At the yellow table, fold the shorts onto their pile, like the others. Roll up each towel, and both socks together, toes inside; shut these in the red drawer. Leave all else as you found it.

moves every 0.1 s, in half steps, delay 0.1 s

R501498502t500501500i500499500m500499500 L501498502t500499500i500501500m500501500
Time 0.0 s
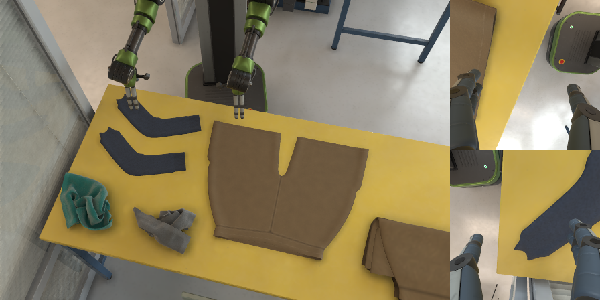C562 R393873515500600500504500400126t500425646i512574647m488574647e420790575 L502869501500600500496500600126t500575645i512426647m488426647e526782560

R504498499t500509500i500491500m500491500 L502498501t500491500i500509500m500509500
R505496496499502502500t500512500i500488500m500488500 L501496498498498501500t500488500i500512500m500512500
R510494491495502504500t500511500i500489500m500489500 L504496493498494499500t500489500i500511500m500511500
R512492486494504506500t500510499i500490499m500490499 L503494491498492499500t500489500i500511500m500511500
R515492481492506507500t500511500i500489500m500489500 L505492488497490497500t500489500i500511500m500511500
R518490476492506507500t500511500i500489500m500489500 L506490486495490497500t500489500i500511500m500511500
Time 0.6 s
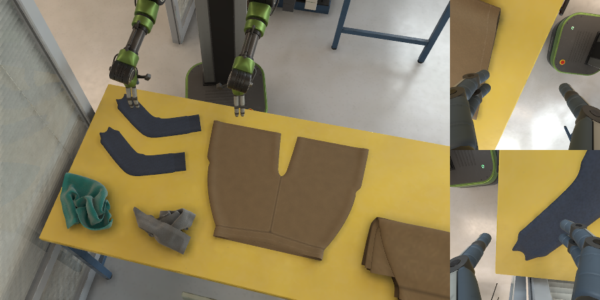C562 R394873514498600498503498400103t500439646i512559647m488559647e421790575 L502868499501600499494501600104t500561646i512440647m488440647e526781560

R521488473490508507500t500512500i500488500m500488500 L507488481495488497500t500489500i500511500m500511500
R524486470488508510500t500511500i500489500m500489500 L508486477493486498500t500489500i500511500m500511500
R528486468488510510500t500511500i500489500m500489500 L507486475493484498500t500489500i500511500m500511500
R531484465486510510500t500501500i500499500m500499500 L508484472493482498500t500489500i500511500m500511500
R535480464484512509500t500510499i500492499m500492499 L510482470493480498500t500491499i500507499m500507499
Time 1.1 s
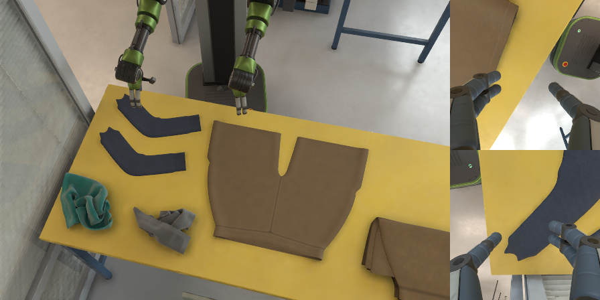C562 R398871507492599492498491400069t500456646i512542647m488542647e423790575 L503866495503600496485505599070t500544646i512457647m488457647e527781559

R541478463482514510500t500504500i500496500m500496500 L511480467493478496500t500497500i500503500m500503500
R547474461482514510500t500505500i500495500m500495500 L510478465493476496500t500491498i500507499m500507499
R551474462482516510500t500510498i500492499m500492499 L512478465493474496500t500501500i500501500m500501500
R554472463481516508500t500522495i500483497m500483497 L512476465493474496500t500501500
R557472466481518506500t500499500i500501500m500501500 L514476464493472496500
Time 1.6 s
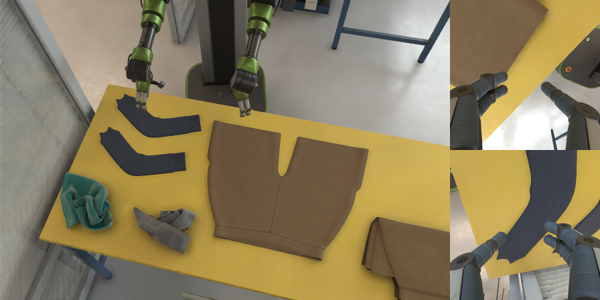C562 R406866499483597481489479403054t500464645i512535646m488535646e426790576 L505863488507599492469510595050t500533645i512466646m488466646e527779556

R560470469481518506500i500505501m500505501 L514474464493472498500
R560468471482518503500 L515474466493472498500
R561468475482518503500 L514474469493474498500
R564468478484518501500i500502500m500502500 L514474469493474498500
R566468482484518501500 L514474469493474498500
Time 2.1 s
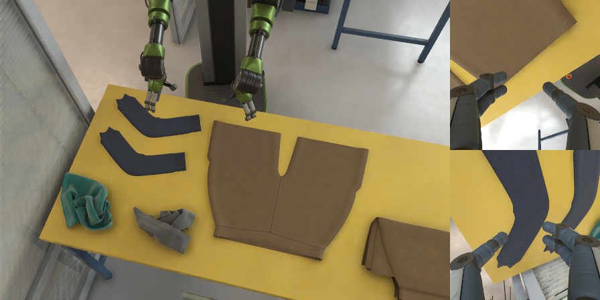C562 R418860492477593471478466409053t500464645i512535646m488535646e429791578 L508858480511599489451515586054t500536645i512465646m488465646e528778553

R567468486483520499500 L514474469494472500500
R567468488484520496500 L515474468496472499500
R569468492486520496500 L516472470496472499500
R570468496486518496500 L517472472496472499500
R569468500488518493500 L515472473496472499500
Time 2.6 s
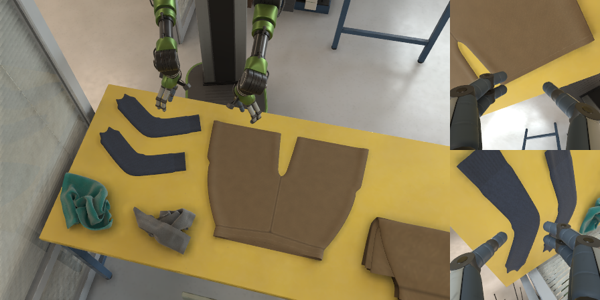C562 R432854489473589465465456417055t500464645i512536646m488536646e431791580 L512852473514598488435519574055t500536645i512465646m488465646e530776550

R571468506488518493500 L515472473496472499500
R571468508489520493500 L515472473496472501500
R572468511491520490500 L515472474496472501500
R572468516493520490500 L515470474496472501500
R573468520493520490500 L513470475496472501500
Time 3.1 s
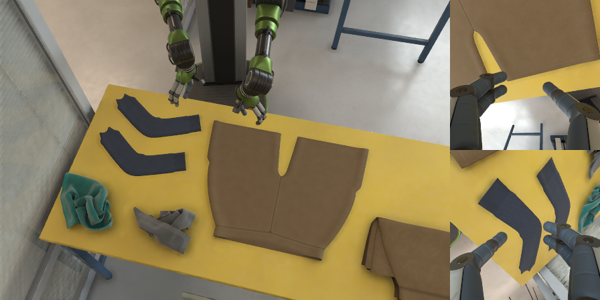C562 R448847489471588461450452428055t500464645i512536646m488536646e434792583 L515846466517598488421521557055t500536645i512465646m488465646e532774547

R574470524495518489500 L513470475497472503500
R573470526494518487500 L514470477497472503500
R574468530496518487500 L514470477499472502500
R573468534498518486500 L514470479499474502500
R572470539500518485500 L513470479499474504500
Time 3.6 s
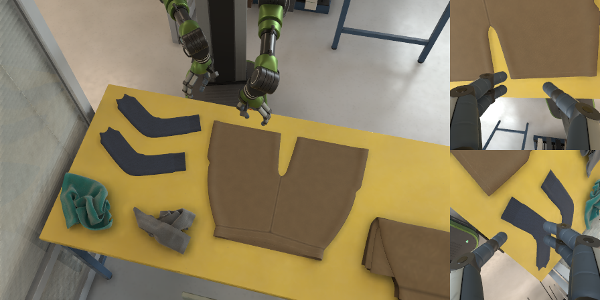C562 R462841494473588461438453437055t500464645i512536646m488536646e435792585 L518841461518598490411520541055t500536645i512465646m488465646e533773545

R571470541500518485500 L513468479499472504500
R572470545502518485500 L513468479499472504500
R571470549504518484500 L513468479499472504500
R570470552506516486500 L513468479499474504500
R569470556506516486500 L513468479498472507500
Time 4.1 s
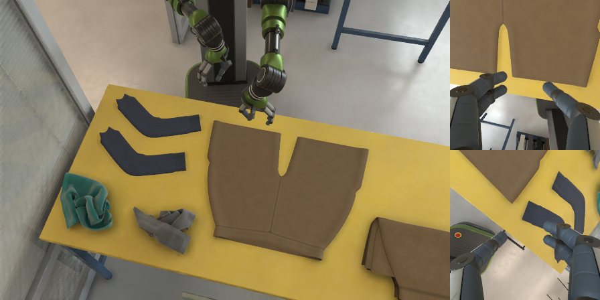C562 R477835503477591465426460446055t500464645i512536646m488536646e436792587 L521835457516598493404518523055t500536645i512465646m488465646e535771543

R568470559508516485500 L513468479500472506500
R567470563507516483500 L511468482500472506500
R563468564509516483500 L511466482500474506500
R563468569512514484500 L509466483500474506500
R562468573514514485500 L509466483500474508500
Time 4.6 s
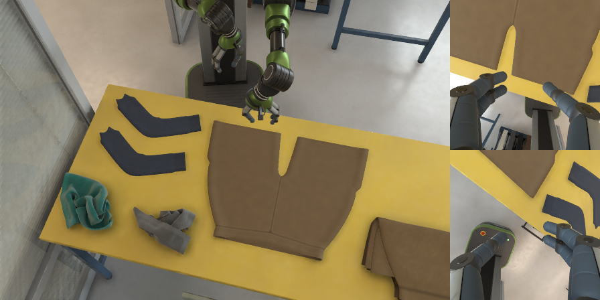C562 R492829515483595472416472453055t500464645i512536646m488536646e436793590 L523829452513599496401513503055t500536645i512465646m488465646e537769541

R558468574514514485500 L509466483500474508500
R554470575514512485500 L512468484500474508500
R549470573515510487500 L510470484500476508500
R545470572515510487500 L507470488500478508500
R539472567515508489500 L507472488500480508500
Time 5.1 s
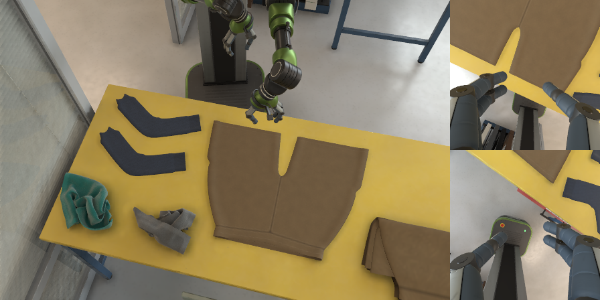C562 R505822532492598485410486459055t500464645i512536646m488536646e436793592 L526822448507600499402507483055t500536645i512465646m488465646e539767538

R536474562514508490500 L505474490502482506500
R529478556514506492500 L505476490502484506500
R526478553512506492500 L503478491502486506500
R520482546513506494500 L504480493500488506500
R517484543511504495500 L503484495499488504500
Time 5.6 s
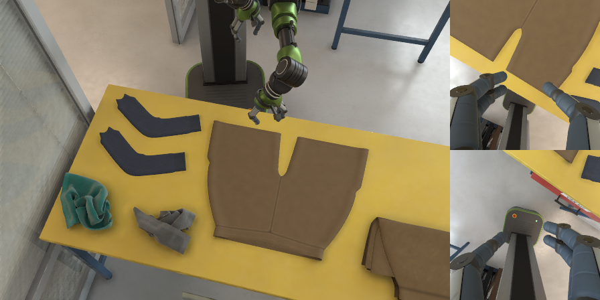C562 R511817543497600494407495463055t500464645i512536646m488536646e436793593 L527817445503600500404503472055t500536645i512465646m488465646e540765537

R513486536509504495500 L503486497499490504500
R511488530 L501488498
R506490521503502497500 L500492500501496502500
R503494511 L500494500
R500498506502500499500
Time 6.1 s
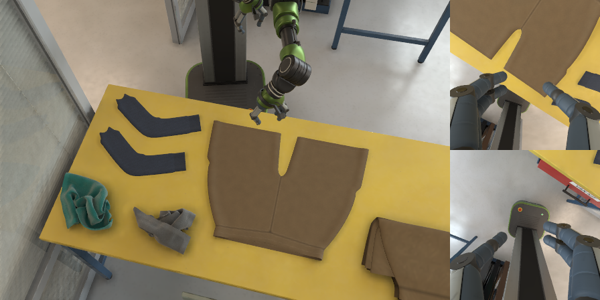C562 R514815550500600499406500465055t500464645i512536646m488536646e436793594 L527814444500600500406500466055t500536645i512465646m488465646e541765536

hold
hold
L499498502
hold
hold
R499498502 L497496505
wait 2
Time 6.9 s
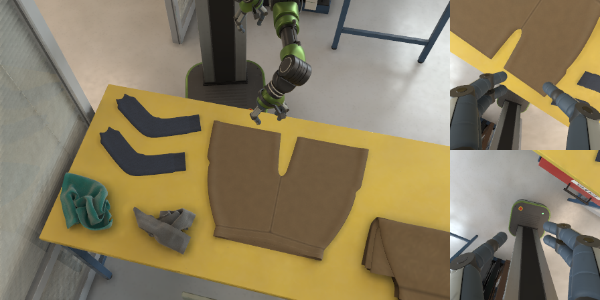C562 R514814551500600500406500465055t500464645i512536646m488536646e436793594 L527814444500600500406500466055t500536645i512465646m488465646e541765536

hold
hold
B501503499
B503508496
B505514493
B506519491
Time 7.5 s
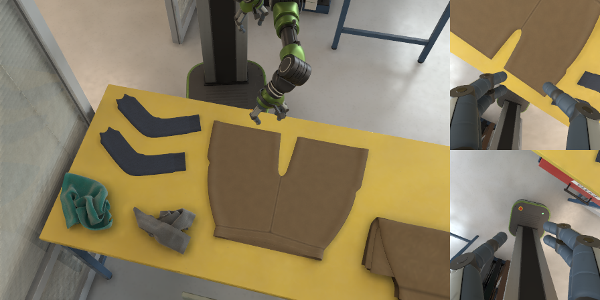C562 R515814550500600500406500466055t500464645i512536646m488536646e437793594 L527814443500600500406500466055t500536645i512465646m488465646e542765536

B508525489
B510530487
B511534485
B513538482
B515543480
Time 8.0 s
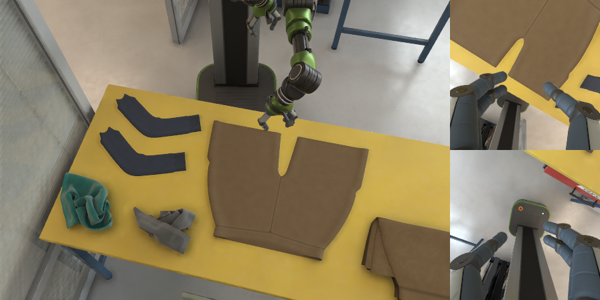C562 R528814544500600500404500471055t500464645i512536646m488536646e450793592 L535814437500600500404500471055t500536645i512465646m488465646e553765529

B516547478
B517551477
B519555475
B520558474
B521560472
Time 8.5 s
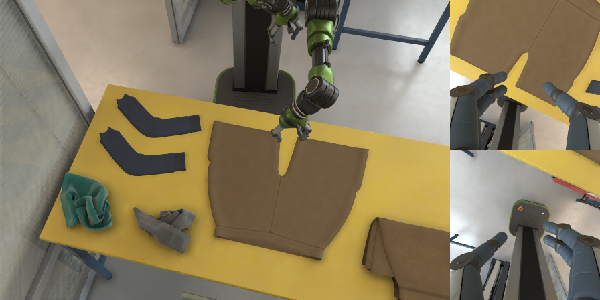C562 R548814532500600500402500479055t500464645i512536646m488536646e474793586 L546814424500600500402500479055t500536645i512465646m488465646e571765515

B522562471
B522564470
B523566470
B523567469
B524567469
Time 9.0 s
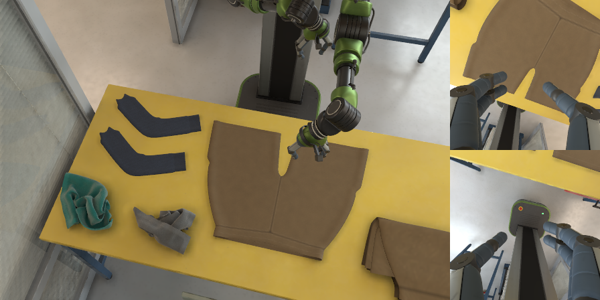C562 R573814513500600500400500490055t500464645i512536646m488536646e505793576 L558814406500600500400500490055t500536645i512465646m488465646e593765494

B524567469
B524567469
B523567469
B523566470
B522564470
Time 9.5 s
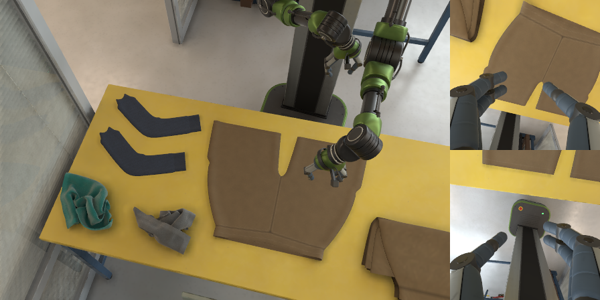C562 R596814491500600500400500502055t500464645i512536646m488536646e536793561 L569814387500600500400500502055t500536645i512465646m488465646e614765470

B522561471
R498498504 B521559473
B520557474
B518554475
B517550477
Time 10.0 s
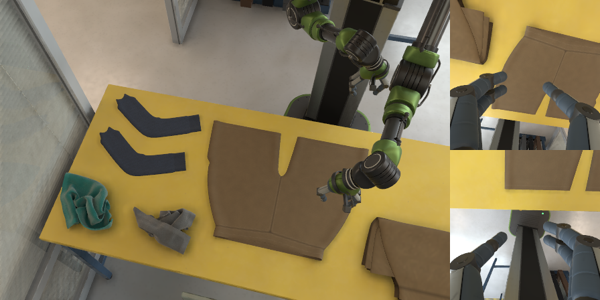C562 R614814469500600500401500513055t500464645i512536646m488536646e562793545 L576814368500600500401500513055t500536645i512465646m488465646e630765446

B515546479
B514542480
B513538482
B511533485
B509528487
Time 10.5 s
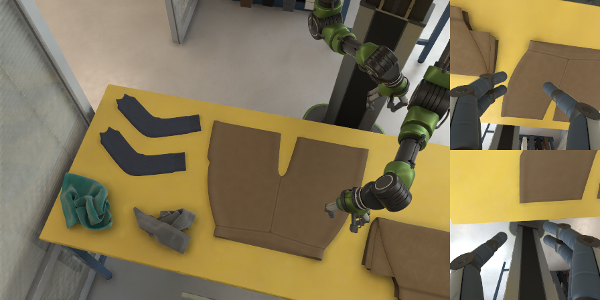C562 R626814452500600500402500520055t500464645i512536646m488536646e580793531 L581814354500600500402500520055t500536645i512465646m488465646e640765427

B508523489
B506518492
B504513495
B502507497
hold
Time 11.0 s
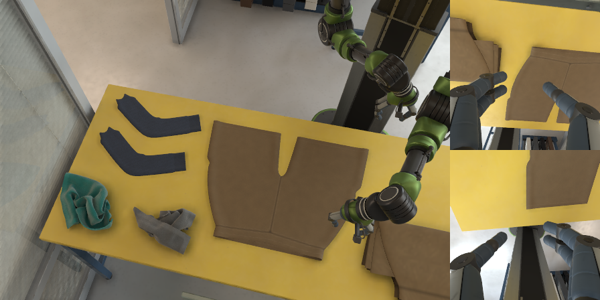C562 R631814444500600501403500523055t500464645i512536646m488536646e589793524 L582814348500600500403500523055t500536645i512465646m488465646e645765418

hold
hold
R500504503 L500502503
R503514500e501514496 L503512500e498510496
R503528500e500528497 L503526500e498526496
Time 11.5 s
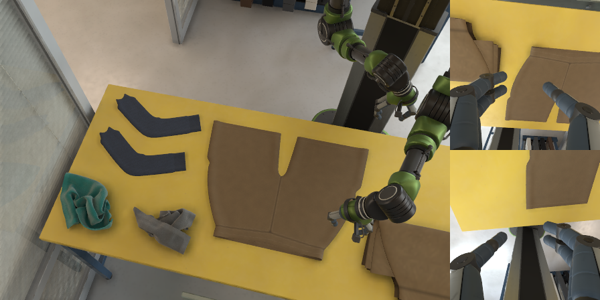C562 R631815445500600500403500523055t500464645i512536646m488536646e589793524 L582815349500600500403500523055t500536645i512465646m488465646e645765418

R502542501e500544497 L502542501e497542497
R500552503e500552500 L500552503e498548499
R499564504e499554502 L499564504e498552499
R499562504e499554502 L499562504e498552499
R500558503e500554500 L500558503e498552499
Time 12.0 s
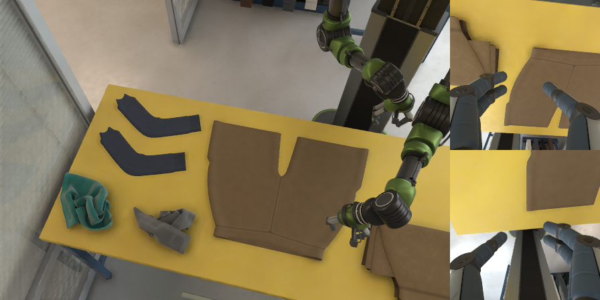C562 R631825445500600500403500523055t500464645i512536646m488536646e589801524 L582825348500600501403500523055t500536645i512465646m488465646e645773417

R499554502e500554497 L500552503e500550497
R500554500e500554497 L502552501e500550497
R500550503e500554497 L500550503e500550497
R500552503e500554497 L500550503e500550497
R500552503e500554497 L500550503e498550499
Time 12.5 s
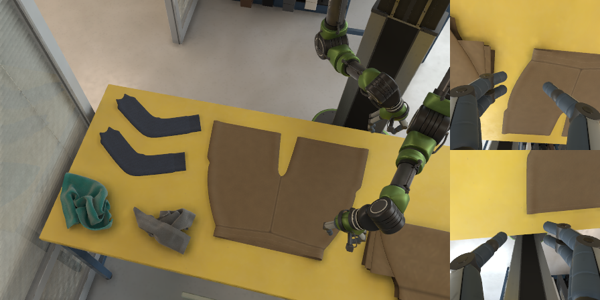C562 R631838444500600500403500523055t500464645i512536646m488536646e589815524 L582838348500600500403500523055t500536645i512465646m488465646e645787418

R500554503e500554497 L500552503e500550497
R500552503e500554497 L500552503e500550497
R500550503e500554497 L500550503e498550496
R502552501e500554497 L500550503e500550497
R502550501e501554496 L500548503e500550497
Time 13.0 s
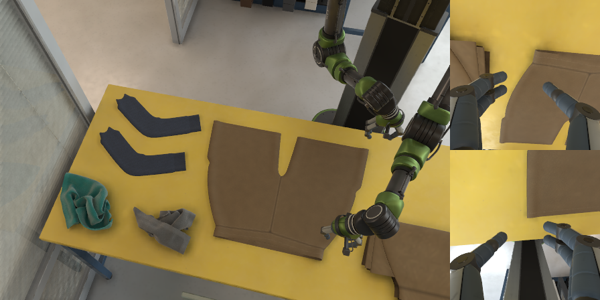C562 R631849445500600500403500523055t500464645i512536646m488536646e589826525 L582849348500600500403500523055t500536645i512465646m488465646e645798418

R502552501e500554497 L502550501e500550497
R500552503e500554497 L502550501e500550497
R499546502e501554496 L502546501e498550496
R499536502e502548494 L500534503e497546497
Re502532494 L500520503e497528497
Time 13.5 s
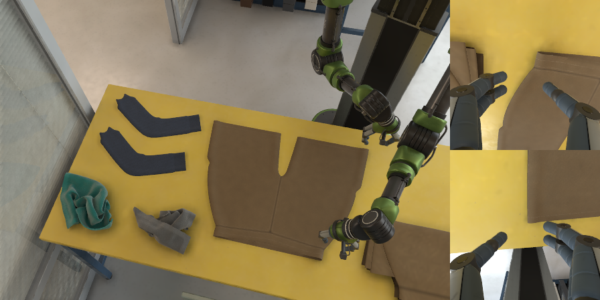C562 R631858444500600500403500523055t500464645i512536646m488536646e589835524 L582858348500600500403500523055t500536645i512465646m488465646e645807417

R500508503
hold
hold
R495504503 L492500504
R487506503 L482502500
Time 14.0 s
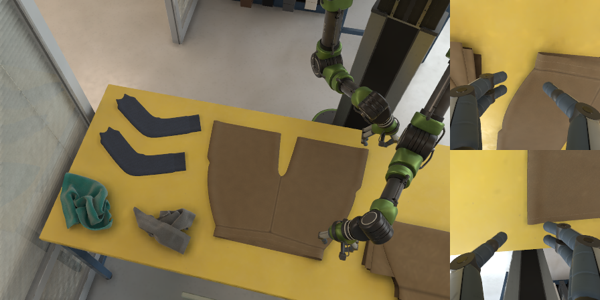C562 R631860445500600500403500523055t500464645i512536646m488536646e589839524 L582860348500600500403500523055t500536645i512465646m488465646e645811417

R476510504 L467506499
R469514506 L456510500
R465520508 L452514502
R464524506 L452518502
R466526506 L456522500499498502500
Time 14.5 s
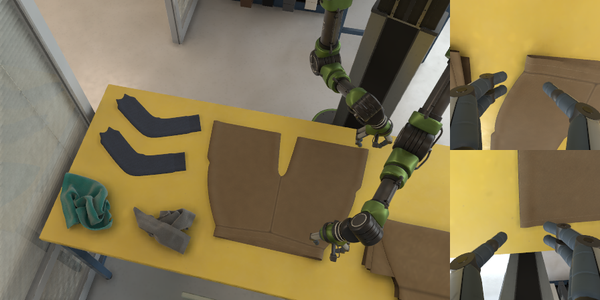C562 R625863445500600500403500523055t500464645i512536646m488536646e588839526 L575862348500600501403500523055t500536645i512465646m488465646e641807416

R471528504 L459524503
R478528505 L466528503
R482530506 L472528503
R488532505 L480532502
R492534504 L486534504
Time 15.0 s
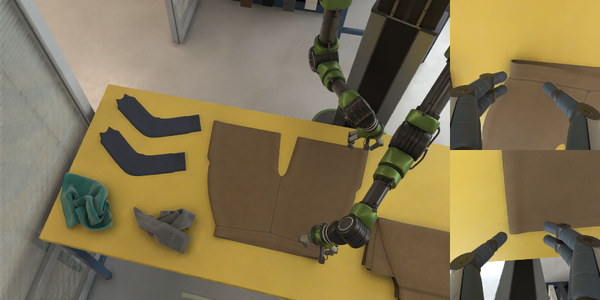C562 R619870446500600500403500523055t500464645i512536646m488536646e587839531 L566869348500600500403500522055t500536645i512465646m488465646e634798412

R493536502 L491536505
R495536503 L493538505
R497532503 L496534502
R499524502 L502526504e471414466
R499514502 Le479432475
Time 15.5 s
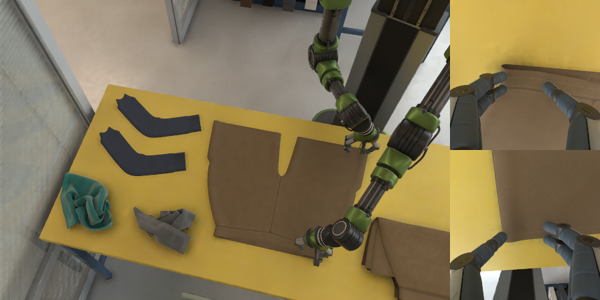C562 R618877446500600501403500523055t500464645i512536646m488536646e586839533 L564877348500600500403500523055t500536645i512465646m488465646e630787407

L505504507
hold
hold
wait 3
R503500500 L505498504
hold
